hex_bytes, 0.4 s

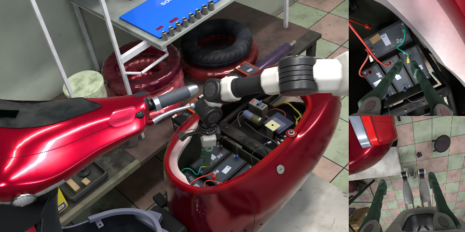R 610 1013 1345, 0 100 0, 74 0 68, 124. L -82 1270 1090, -14 99 3, -13 -5 99, 21. Camera 2046, -11 69 72, 99 15 0

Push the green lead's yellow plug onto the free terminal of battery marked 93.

8018018008008008010008128058127FD8127CCD3B
